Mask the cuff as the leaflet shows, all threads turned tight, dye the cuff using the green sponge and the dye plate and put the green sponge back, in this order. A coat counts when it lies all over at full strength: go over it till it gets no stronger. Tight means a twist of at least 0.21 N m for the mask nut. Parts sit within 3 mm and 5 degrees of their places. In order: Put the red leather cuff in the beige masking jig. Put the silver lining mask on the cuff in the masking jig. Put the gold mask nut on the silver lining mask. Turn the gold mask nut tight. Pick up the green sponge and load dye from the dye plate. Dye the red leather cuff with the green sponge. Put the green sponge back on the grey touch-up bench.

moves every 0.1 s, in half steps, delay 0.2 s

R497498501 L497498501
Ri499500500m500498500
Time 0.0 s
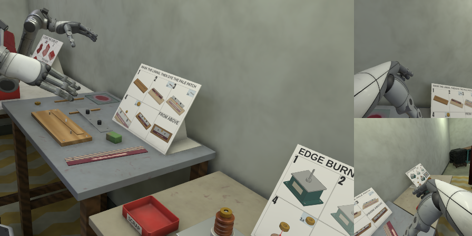C520 R426561470541562567586499449103t509490633i525612635m507613635r489613631e326581406 L397551640572555459438526426104t509510633i525388635m507387635r489387631e302608642

Ri497500500m499479498r500489501
Ri494500500m498453484r499455493
Ri493500499m500442458r499437468
Rm501459454r500448443
Rm502483468r500477450
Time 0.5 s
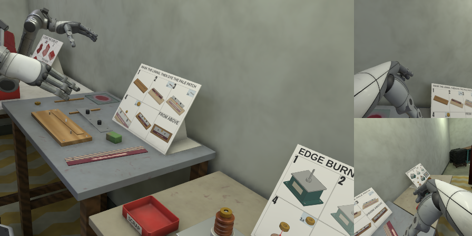C520 R426561470541562567586499449081t509490633i519612635m505564617r488567622e326581406 L397551640572556459438526426104t509510633i525388635m507387635r489387631e302608642

Rr501495477
Rm500499493r501499493
Rm500500495r501500497
hold
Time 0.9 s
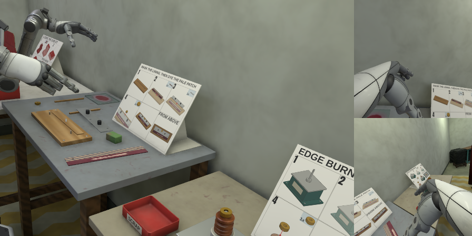C520 R426561470541562567586499449073t509490633i517612634m507547585r488543574e326581406 L397551640572556459438526426104t509510633i525388635m507387635r489387631e302608642

hold
R505516515497504503500t501505501i500494502
R514536534490508509500t500506502i499490503
R528556554486512514500t500517503i500480503m500500497r500500498
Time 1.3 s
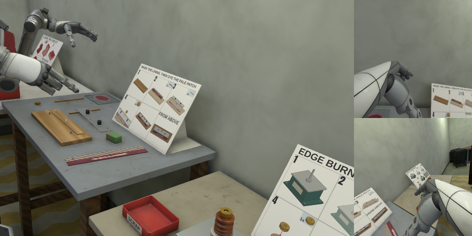C520 R427563471541563566585499448071t509491633i517611634m507547580r489543571e327581406 L397551640572556459438526426104t509510633i525388635m507387635r489387631e302608642

R536570566482516518500t501502500i500497500m500501500r500501500
R540576572481518520500t500500499i500502499m500500501r500500501e621478521
R538574571479518520500t500497498i500504498r500500501e630482535
R538574571479518520500t501504499e633488550
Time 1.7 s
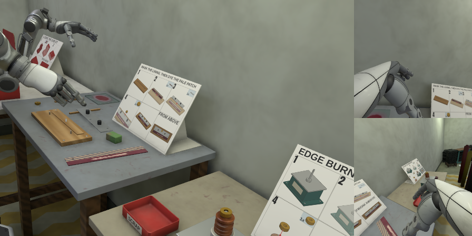C520 R434577483539574555580503440059t510499635i516601636m507547580r489544571e346577408 L398551640572556459438526426104t509510633i525388635m507387635r489387631e302608642

R538574571479518520500t501508500i500497500e631492561
R540574572479516520500t501506500i500495500e628478567 L496498500
R540576572481516520500t501504500i500495500e625466574
R539578570481516520500t501504498e616470581
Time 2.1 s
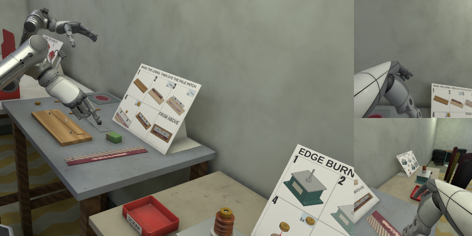C520 R443594497534586539571504430051t511505634i516598636m507547581r489544571e372574420 L397551640572556459438526426104t509510633i525388635m507387635r489387631e302608642

R537580569481518520500t501504497i500495496e606482595
R536582566481516520500t501506498i500494499m500500499e592492602
R535580564481516520500t501513499i501487499m500500497r500500498e581494604
R528574554484514517500t500500499i500500499m500500499r500499500e565496595
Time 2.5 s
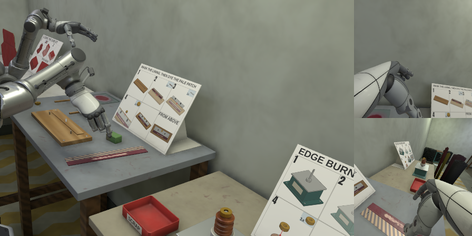C520 R451611511525594523561503421042t512511632i517591633m507547581r489544571e394570438 L398551640572556459438526426104t509510633i525388635m507387635r489387631e302608642

R520564542486512514500t500504500i500496499r500500499e550492579
R511548526490508509500t500510498i501490498m500500498r500501497e533492557
R507532516493506506500t501518497i502483497m500500496r500500497e523490539
R501518507t500512498i501489498r500500497e516488524
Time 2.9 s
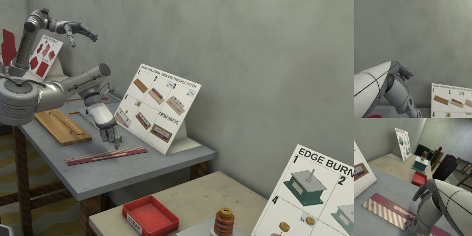C520 R456626520517598511553500415030t514518631i517583633m507547579r489544569e404568455 L398551640572556459438526426104t509510633i525388635m507387635r489387631e302608642

R499510504499500502500t499504499i500498499m500500497r500500497e511490515
R499502502499500502500t497482501i498519501m500500505r500500504e508490507
Rt497481501e508490507
hold
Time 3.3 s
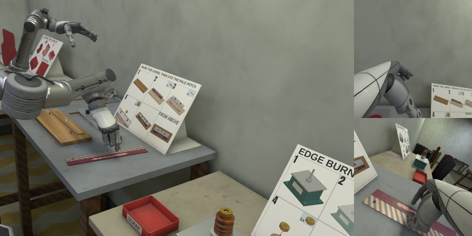C520 R457629521515598509552500415020t515526630i518577631m507547576r489544567e407566457 L397551640572556459438526426104t509510633i525388635m507387635r489387631e302608642

hold
R496498500
hold
hold
hold
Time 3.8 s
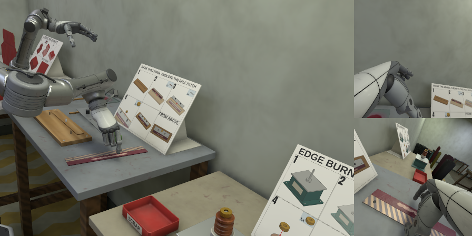C520 R457629521515598509552500414041t512511630i516591631m507547581r489543571e407565458 L397551640572556459438526426104t509510633i525388635m507387635r489387631e302608642

R496496500
hold
R496496500
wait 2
R497510503e505496509
R495524507500498500500e508492512
R496530505e507494514
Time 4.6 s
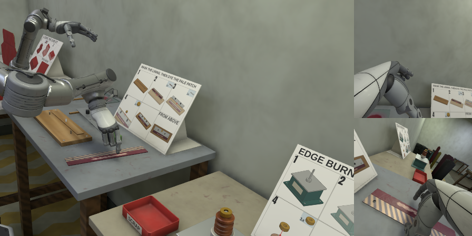C520 R456629521515598509552500414041t512511630i516591631m507547581r489543571e408565458 L397551640572556459438526426104t509510633i525388635m507387635r489387631e302608642

R497526503e506498513
R497518501e504498510
R497512501t501502498i500498498e505496509
R498516499t501504495i500495495
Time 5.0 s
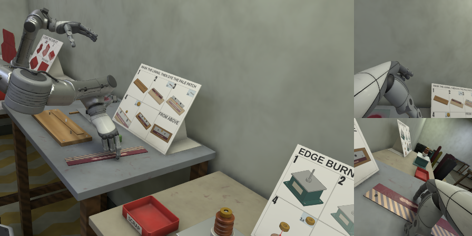C520 R456635522515598509553500415041t513511630i516591631m507547581r489543571e409563459 L397551640572556459438526426104t509510633i525388635m507387635r489387631e302608642

R499518497t501505495i500495495
R501518496t502506495i500495495
R499516497t501504497i500494497
Ri500494498
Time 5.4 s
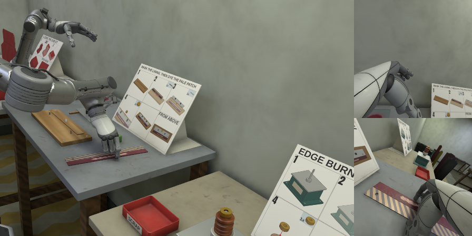C520 R456636522515598509552500415033t514516624i516586625m507547581r489543571e409563460 L397551640572555459438526426104t509510633i525388635m507387635r489387631e302608642

Rt500502500i500494500
Rt501503500i500499500
Rt500501503
R496504499t500505502i501495499m500500498r500500499
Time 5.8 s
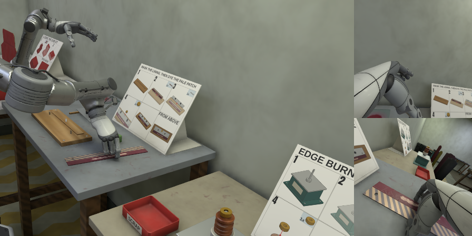C520 R456637522515598509552500415031t514517622i516582623m507547581r489543571e409563460 L397551640572556459438526426104t509510633i525388635m507387635r489387631e302608642

R496498499m500500497r500500498
R498496499t500505500i501493499r500500497
R498494499t500505500m500500498
R498492499
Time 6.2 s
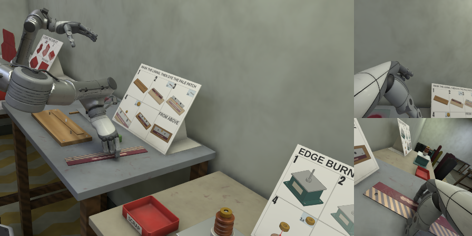C520 R456636522514599509552500415029t514518623i517581623m507547578r489543569e409563460 L397551640572556459438526426104t509510633i525388635m507387635r489387631e302608642

R496490500m500500499
R496488500t500507499i500495499m500500499r500501499
R497484501t501507498i501494499
R498480499t501508498i501493498m500500499r500501499
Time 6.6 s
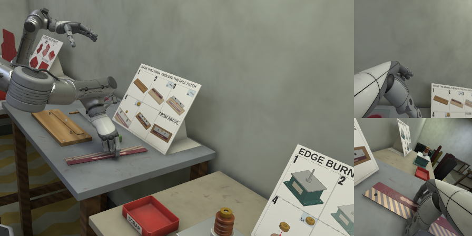C520 R456635522515599509553500415029t514518624i517580623m507547577r489543568e409562460 L397551640572556459438526426104t509510633i525388635m507387635r489387631e302608642

R497476501t500509498i501491498m500500498r500500499
R497472501t501510498
R497472501t500510498i501489497r500500499e507478503
R497476501t501511498m500500499r500500499e509478506
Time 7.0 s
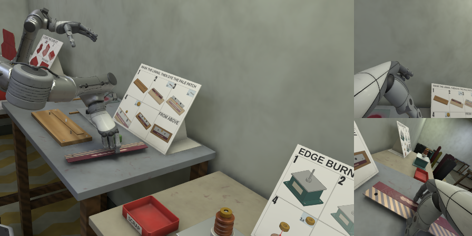C520 R456631522515598509553500415029t514519623i517581624m507547575r489544567e410560459 L397551640572556459438526426104t509510633i525388635m507387635r489387631e302608642

R498484499t501512497i502488496r500500499e509478506
R497492501t501513497i502487496m500500499r500500499
Rt501514497i502486496
Rt501515497i502485496m500500499r500501499
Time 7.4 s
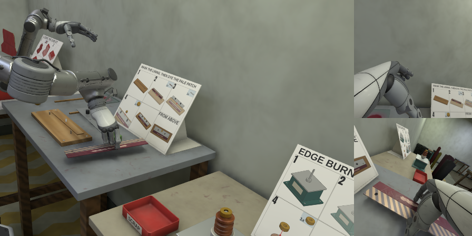C520 R456628522515598509553500415029t514519623i517581624m507547574r489544566e411555459 L397551640572556459438526426104t509510633i525388635m507387635r489387631e302608642

Rt501516496i502484495r500501499
R496496500500502500500t501516496m500501499r500500499
R484492508500508500500t501517496i503483494m500501499r500500499
R469486518500516500500t501518496i503482494m500500498r500500499e510500528
R453482531500526500500t501519495i503481493e519490544
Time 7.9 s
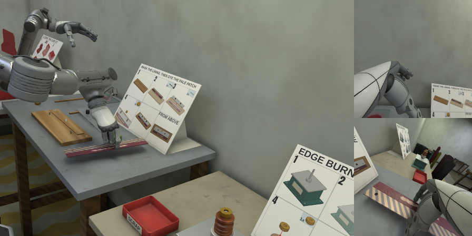C520 R455627522515599509551500414029t514519623i517581624m507548572r489545564e411556460 L397551640572556459438526426104t509510633i525388635m507387635r489387631e302608642

R441482539500534500500t501520495m500500499r500500499e524486559
R434484545499538502500t501521495i503480493e524484568
R433486544499538502500t501521494i503479492m500501499r500501499e521488571
R433488544499538502500t502522494i504478492r500501499e517492570
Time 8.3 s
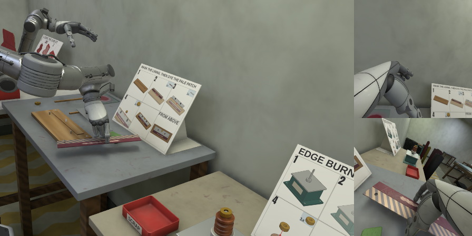C520 R444624529517598506531500405029t514519623i517581624m507548571r489545563e415553470 L397551640572556459438526426104t509510633i525388635m507387635r489387631e302608642

R433490542499538502500t502523494i504477491m500500499e515490569
R434490545499538502500t502524494m500500499r500500499e513490570
R434490545499538504500t502525493i503476490e511486569
R434492547500538504500t502525493m500500499r500500499e508488566
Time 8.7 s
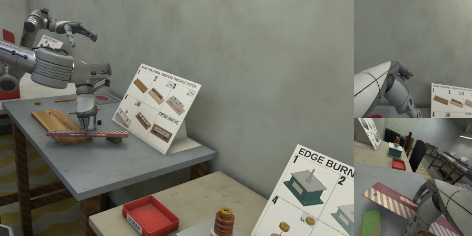C520 R433623536518598502508500400029t514519623i518580624m507548570r489546562e418551480 L397551640572556459438526426104t509510633i525388635m507387635r489387631e302608642

R434494545501538503500t502526492i503475489e505490562
R434494545499538502500t502526492m500500499r500501499e503488562
R433496542499540502500t502526493e502484559
R434496545501540503500t502526493e501482556
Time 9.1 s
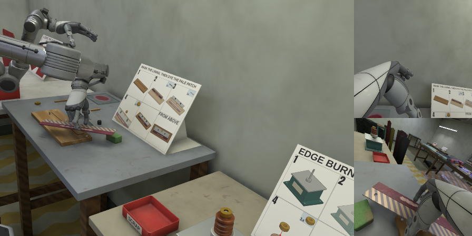C520 R420622545517599497481500402029t514519623i517580624m507548569r489546561e419549492 L397551640572556459438526426104t509510633i525388635m507387635r489387631e302608642

R434498545501538503500t502526493e499482556
R434500545501538503500t502527493e497482555
R436502545501538503500t502527493e495482554
R436504545501538503500t502527492e494492547
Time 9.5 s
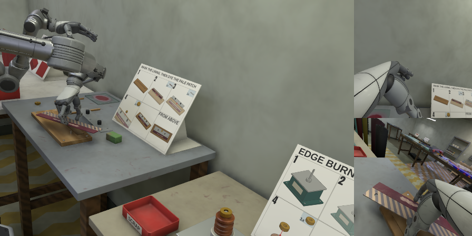C520 R407622554515599493455500411029t514518623i517580624m507548568r489547561e419545504 L397551640572556459438526426104t509510633i525388635m507387635r489387631e302608642

R439506544501538503500t502527492e492512536
R447512539501534503500t502526492e491524529
R458514530502528501500t502526492
R469516522502520501500t502527492
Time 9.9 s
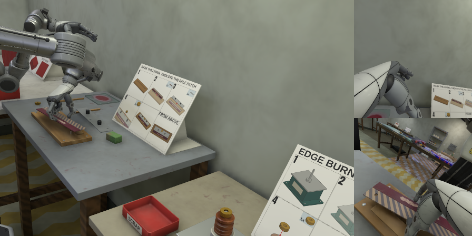C520 R393623564511599489431500427029t514519624i517580624m507548568r489547561e418545515 L397551640572556459438526426104t509510633i525388635m507387635r489387631e302608642

R481514514502514501500t502527492
R491510507502508501500t502526492
R495504502502504501500t502526492
Rt502526492
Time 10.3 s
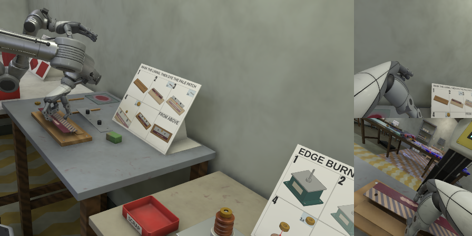C520 R389626568510599488424500435029t514519624i517580624m507548568r489547561e417548517 L397551640572556459438526426104t509510633i525388635m507387635r489387631e302608642

R498500499t502527492
Rt502527492
Rt502526492
Rt502526492
Rt502526492
Rt502526492
Rt502527492
Rt502526492
R499498497t502526492
Rt502526492
Rt502526492
Rt502526492
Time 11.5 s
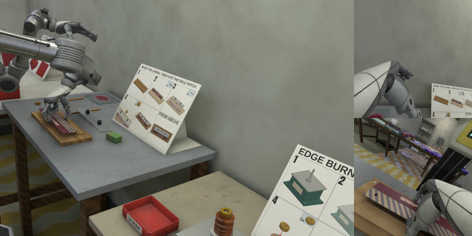C520 R389627568510599488423500436029t514519624i517580624m507548568r489547561e417549517 L397551640572556459438526426104t509510633i525388635m507387635r489387631e302608642

Rt502526492
R497500501499500497500t502526492
R496502505499500491500t502526492
R496504505t502526492
R497504503500500496500t502526492
R498504499501500498500t502526492
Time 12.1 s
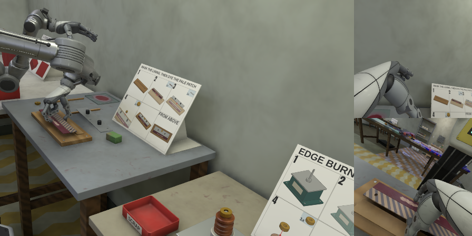C520 R388628569513598488423503436029t514519624i517580624m507548568r489547561e416549518 L397551640572556459438526426104t509510633i525388635m507387635r489387631e302608642

R499504497t502526492
R499504497t502526492
R498504499t502526492
R498504499t502526492
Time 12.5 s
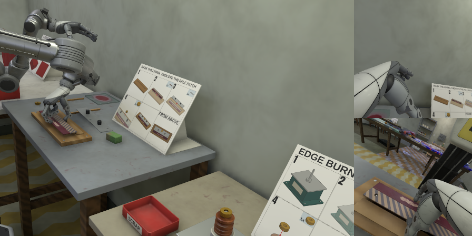C520 R388629569514598488423503436029t514519623i517580624m507548568r489547561e416549518 L397551640572556459438526426104t509510633i525388635m507387635r489387631e302608642

R496502499t502526492
R497502497t502526492
Rt502526492
R499502497t502526492
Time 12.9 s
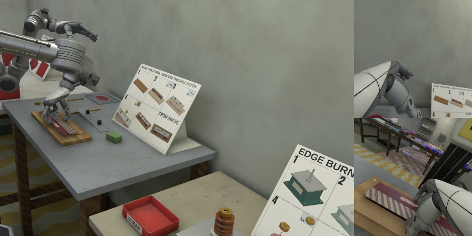C520 R388630569514598488423503436029t514519623i517580624m507548568r489547561e416550519 L397551640572556459438526426104t509510633i525388635m507387635r489387631e302608642

Rt502526492
R498502499t502526492
Rt502526492
R498500499t502526492
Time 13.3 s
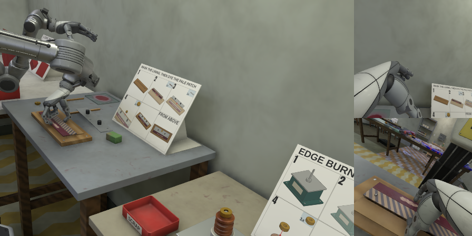C520 R388630569514598488423503436029t514519623i517580624m507548568r489547561e416550519 L397551640572555459438526426104t509510633i525388635m507387635r489387631e302608642

Rt502526492
Rt502526492
Rt502526492
Rt502526492
Rt502526492
Rt502526492
Rt500514497i502487496
Rt500499500i500499500
Rt500499501i500501500
hold
Rt500498502i500502500m500500501r500500501
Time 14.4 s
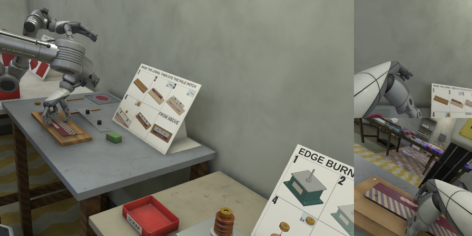C520 R388630569514598488423503436030t514518624i517580624m507548568r489547561e416550519 L397551640572556459438526426104t509510633i525388635m507387635r489387631e302608642

Ri500504502m500499506r500498505
Rt500499500r500499506
Rt500501499m500500507r500499506
R499498497t500498502i500503503m500500506r500499505
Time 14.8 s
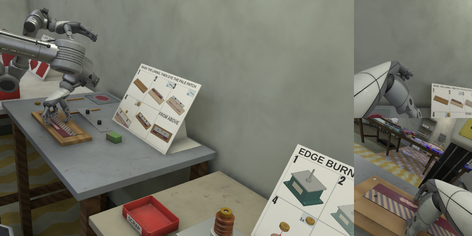C520 R388630569514598488423503436032t514516625i517583624m507548570r489546562e416550519 L397551640572556459438526426104t509510633i525388635m507387635r489387631e302608642

R499496497m500500505r500498504
R499494497t499497503i500503503
R500494500t499494503i500504504r500499502
R500494500t499497502i500503503m500500501
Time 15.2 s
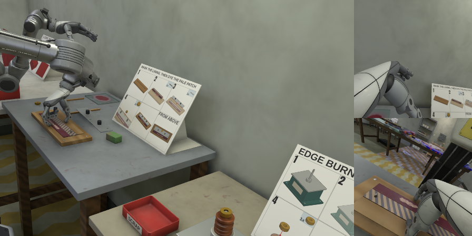C520 R388630569514598488423503436036t513515627i516587628m507547579r489544570e416550518 L397551640572556459438526426104t509510633i525388635m507387635r489387631e302608642

R498492499t500497501
R496492499
R498490499t500499500
R499480497
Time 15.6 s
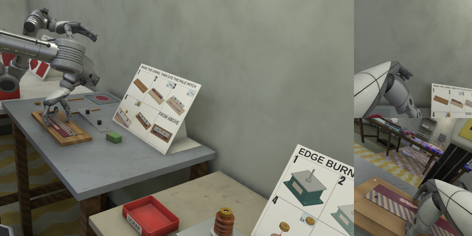C520 R388629569514598488423503436041t513511630i516591631m507547580r489543571e416549518 L397551640572556459438526426104t509510633i525388635m507387635r489387631e302608642

R499462497
R498454499
R498458499
R498468499
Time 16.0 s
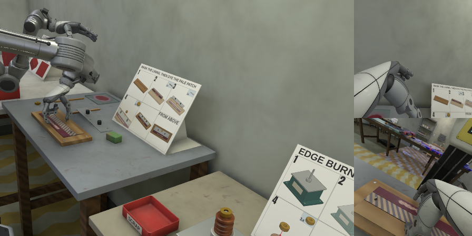C520 R388624569514598488423504436042t512511630i516591632m507547580r489543571e417545518 L397551640572556459438526426104t509510633i525388635m507387635r489387631e302608642

R498476499
R499484497
R499490497
hold
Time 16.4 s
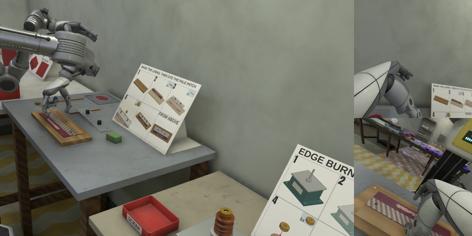C520 R388618569514598488423504436042t512511630i516591632m507547580r489543571e417543517 L397551640572555459438526426104t509510633i525388635m507387635r489387631e302608642

hold
R498498499
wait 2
R500496500500492500500
R503492503500482500500
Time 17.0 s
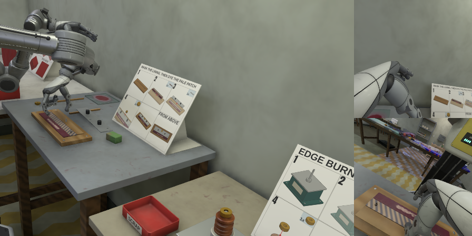C520 R388617569514598488423503436042t512511630i516591632m507547580r489543571e418542517 L397551640572556459438526426104t509510633i525388635m507387635r489387631e302608642

R505490509500472500500
R507490514499464497500
R511492515499460497500
R511494515501460498500e490472541
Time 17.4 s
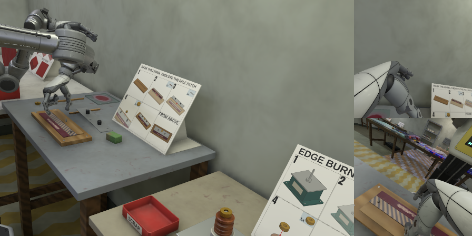C520 R389616570515598490431503428042t512511630i516591632m507547580r489543571e417541520 L397551640572556459438526426104t509510633i525388635m507387635r489387631e302608642

R511496515501460498500e489460543
R511496515501460498500e488466540
R511496515498460499500
R513496516500462500500
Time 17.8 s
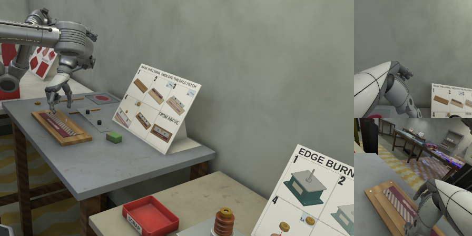C520 R392615573518598495455504411042t512511630i516591632m507547580r489543571e415535527 L397551640572556459438526426104t509510633i525388635m507387635r489387631e302608642

R512500513501462498500
R512500513501460498500
R512500513499460497500
R511500515499462497500
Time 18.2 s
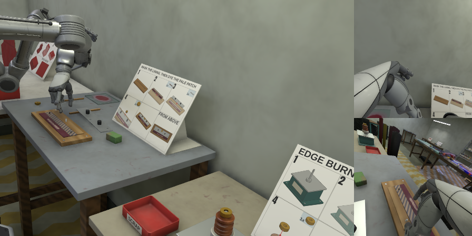C520 R395615577519598500481504402042t512511630i516591632m507547580r489543571e413531533 L397551640572555459438526426104t509510633i525388635m507387635r489387631e302608642

R511500515501460498500
R514500514501460498500
R514500514501460498500
R514502514501462498500
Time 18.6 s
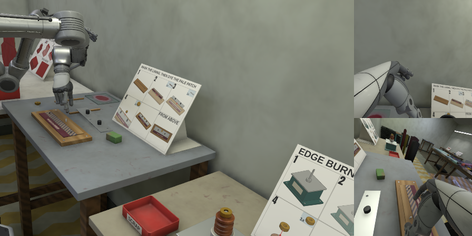C520 R398615581519598506514503401042t512511630i516591632m507547580r489543571e411527537 L397551640572555459438526426104t509510633i525388635m507387635r489387631e302608642

R512502513501462498500
R512502513500462500500
R513502516500460500500
R514502514501460498500
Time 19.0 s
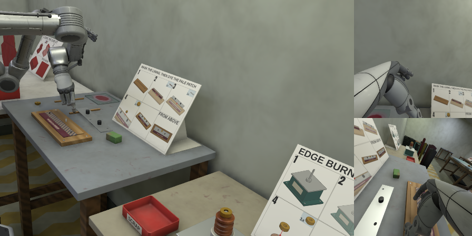C520 R401616585518598511540503409042t512511630i516591632m507547580r489543571e411525538 L397551640572555459438526426104t509510633i525388635m507387635r489387631e302608642

R514502514501460498500
R512502513501460498500
R512504513501460498500
R512504513500462500500
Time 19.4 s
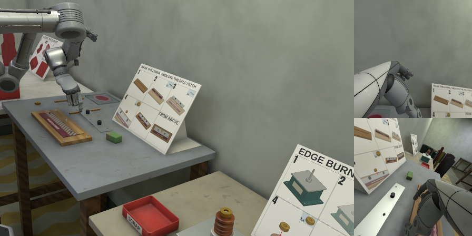C520 R403617588515598515562503422042t512511630i516591632m507547580r489543571e411522538 L397551640572555459438526426104t509510633i525388635m507387635r489387631e302608642

R514504514500462500500e505498487
R514504514501462498500e509504482
R512506513501460498500e507498483
R514504514501460498500e506492485
